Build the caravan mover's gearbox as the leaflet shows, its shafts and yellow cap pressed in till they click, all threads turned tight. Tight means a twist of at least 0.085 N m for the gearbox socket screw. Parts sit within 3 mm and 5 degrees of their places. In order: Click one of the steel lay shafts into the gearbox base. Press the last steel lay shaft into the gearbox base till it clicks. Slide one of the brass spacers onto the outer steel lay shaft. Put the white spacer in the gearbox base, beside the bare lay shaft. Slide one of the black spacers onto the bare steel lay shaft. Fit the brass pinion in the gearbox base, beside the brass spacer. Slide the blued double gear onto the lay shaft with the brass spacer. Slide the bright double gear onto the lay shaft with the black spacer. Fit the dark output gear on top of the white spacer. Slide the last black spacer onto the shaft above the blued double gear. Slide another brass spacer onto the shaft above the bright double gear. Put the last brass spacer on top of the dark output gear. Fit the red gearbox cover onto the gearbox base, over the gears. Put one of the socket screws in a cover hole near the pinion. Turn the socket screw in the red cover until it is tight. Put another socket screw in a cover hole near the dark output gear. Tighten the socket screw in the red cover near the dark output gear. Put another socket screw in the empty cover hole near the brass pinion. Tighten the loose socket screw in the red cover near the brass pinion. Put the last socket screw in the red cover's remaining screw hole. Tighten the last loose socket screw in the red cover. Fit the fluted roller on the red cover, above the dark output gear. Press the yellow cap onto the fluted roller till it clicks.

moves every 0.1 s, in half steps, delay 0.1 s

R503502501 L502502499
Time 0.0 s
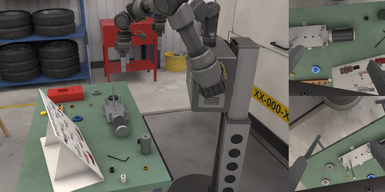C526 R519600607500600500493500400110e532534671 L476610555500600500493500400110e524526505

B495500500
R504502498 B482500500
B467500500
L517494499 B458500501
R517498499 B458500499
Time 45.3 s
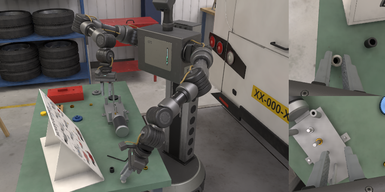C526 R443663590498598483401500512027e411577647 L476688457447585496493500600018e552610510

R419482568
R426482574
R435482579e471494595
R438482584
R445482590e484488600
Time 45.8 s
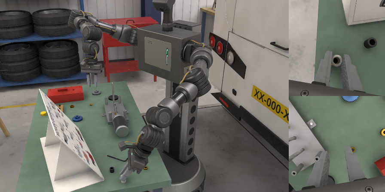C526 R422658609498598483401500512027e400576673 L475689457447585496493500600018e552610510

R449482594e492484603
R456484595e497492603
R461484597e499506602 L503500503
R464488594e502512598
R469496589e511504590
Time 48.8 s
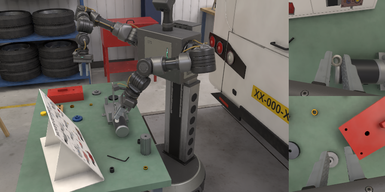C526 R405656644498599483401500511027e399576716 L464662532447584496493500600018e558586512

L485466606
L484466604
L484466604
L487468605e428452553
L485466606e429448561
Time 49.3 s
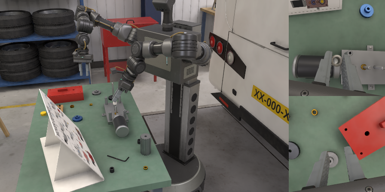C526 R405656644498599483401500511027e399576716 L459653559447585496493500600018e540575521

L485466606e432450567
L485466606e434454572
L486466603e440458576
L487466605e447460580
L487470601e451466580
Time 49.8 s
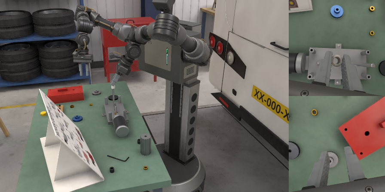C526 R405656644498599483401500511027e399576716 L454644587447585496493500600018e522560541

L488478594e457474575
L491500566e464494550
L497520537
L501520511
hold
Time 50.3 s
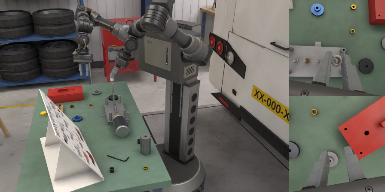C526 R405656644498599483401500511027e399576716 L452642605447585496493500600018e512555559

hold
hold
hold
hold
hold
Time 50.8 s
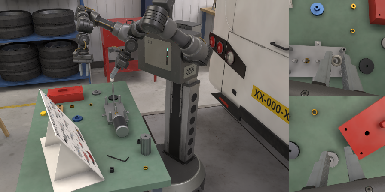C526 R405656644498599483401500511027e399576716 L452643604447585496493500600018e511555559

hold
hold
hold
hold
L503508501
L504516500
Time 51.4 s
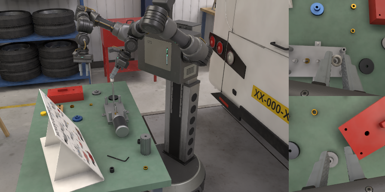C526 R405656644498599483401500511027e399576716 L452643604447585496493500600018e511555559

L505522502
L503526501
L503540501
L503554501
L501564502
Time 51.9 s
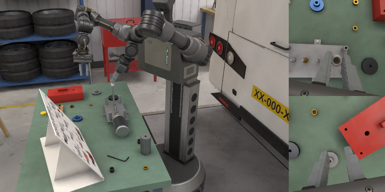C526 R405656644498599483401500511027e399576716 L452651604447585496493500600018e508560558

L503568501
L503570503e471554496
L503570501e473556495
L503570501e474560492
L503568501
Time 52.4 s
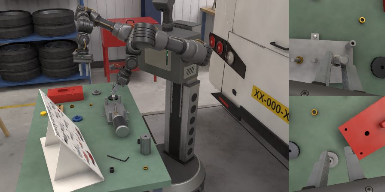C526 R405656644498599483401500511027e399576717 L452669604447585496493500600018e499573559

L503564501
L503556503
L503540503
L503526503
L503512501
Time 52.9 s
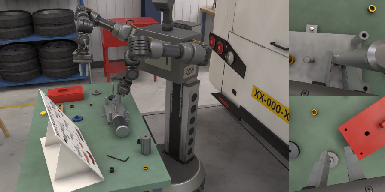C526 R405656644498599483401500511027e399576716 L452683604447585496493500600018e494586558

hold
hold
L503500501500500500510
L501500502500500500509
hold
hold
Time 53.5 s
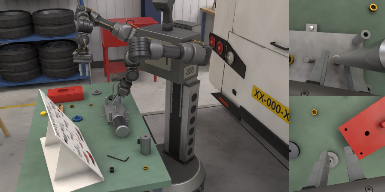C526 R405656644498599483401500511027e399576716 L452684604447585496493500600027e494588558

hold
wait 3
R500492496 L503484501
R494490487498498501514 L503462501
R484510466495494503500 L503438501
R474538444490492502500 L503422501e529432495
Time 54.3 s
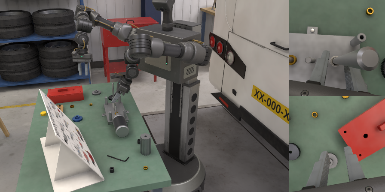C526 R404655642498598482400500510027e399576716 L452679604447585496493500600027e495585558

R466556427487490501500 L502414499e535426495
R464562422487488501500 L501412502e539430493
R464562422487488501500 L501412502e542436491
R465560424487488500500 L503410501
R467560429487490500500 L503410501
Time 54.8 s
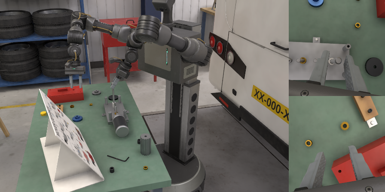C526 R395670622500596472400500500041e394584703 L452655604447585496493500600027e504565559

R470560439489490501500 L504414498
R479554459492494502500 L510420480500496500500
R492542482 L522436457500492500512
R502524495 L533476434500488500500e553488449
L541516417500484500500e542512439
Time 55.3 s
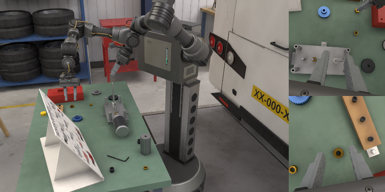C526 R389683611502594466400500494041e392594693 L455635598447585494489500599027e518551555

L543544407500484500500e534532431
L543552407500484500500
L544554409500484500500
L544552409500482500500
L544552409499482498500
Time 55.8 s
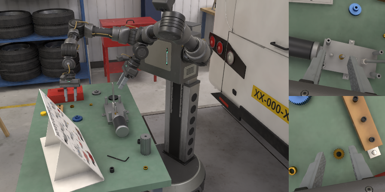C526 R389683611502594466400500494041e391595693 L466646573448585487475499597039e528558539

L543552412499484498500e548552438
L542552410500484500500e557556438
L542550410498484501500e561558441
L544550409498484501500e565560446
L545552411500482500500
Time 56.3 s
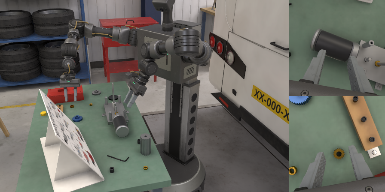C526 R389683611502594466400500494041e391595693 L477660549451585479461500592039e543571522

L545552411500482500500
L543552412500484500500
L540552415500484500500
L536552426498486501500
L524548451498492501500
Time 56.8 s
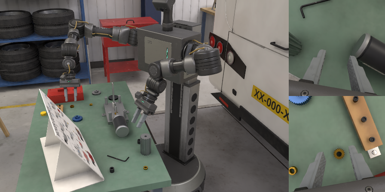C526 R389683611502594466400500494041e391595693 L488674525455585472447499585039e563588511

L511542477500496500500e510532493
L505524496
L501508502
hold
hold
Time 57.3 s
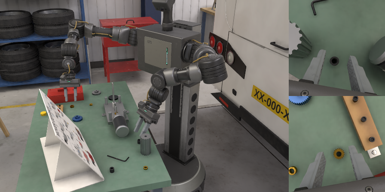C526 R389683611502594466400500494041e391595693 L490681520456585471445500583039e568595509

hold
hold
hold
L500498504
hold
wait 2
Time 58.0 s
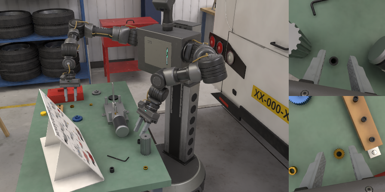C526 R389683611502594466400500494041e391595693 L490680521456585471445500583039e568594509

L503516501
L503530501
L503540501
L503542501
L503536501
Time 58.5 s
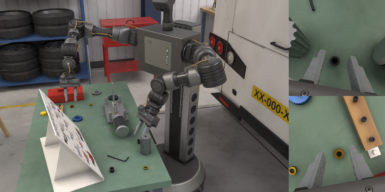C526 R389683611502594466400500494041e391595693 L490687520456585471445500583039e567598509

L501522502
L501510502
hold
hold
L503500503500500500461
hold
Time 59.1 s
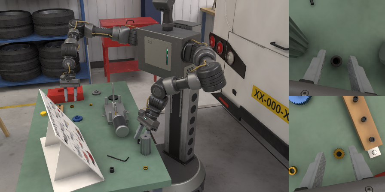C526 R389683611502594466400500494041e391595693 L490691520456585471445500583039e567603508

hold
hold
hold
hold
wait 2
L501484502
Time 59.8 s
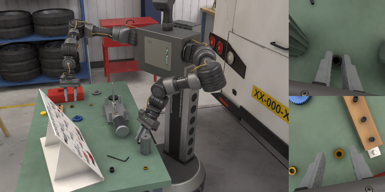C526 R389683611502594466400500494041e391595693 L490691520456585471445500583017e567603508

L498464505
L494440516497502499500
L486426531497504499500e468438512
L475432556500506500500e445438519
L465448578500510500500e424444526
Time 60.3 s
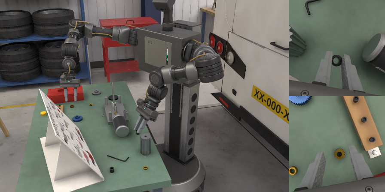C526 R389683611502594466400500494041e391595693 L488677525455585471446500584017e564594510

L458466590499512498500e403454534
L454478596499514498500e397464539
L453484599500514500500e399472544
L456484600501514502500e402474554
L456484600502512499500
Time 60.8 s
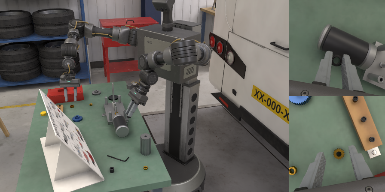C526 R389683611502594466400500494041e391595693 L476670549453585476457501590017e540581519

L456484600502514499500
L454484601500514500500
L454484601501514502500
L454484601500514500500e432482573
L457488597500514500500
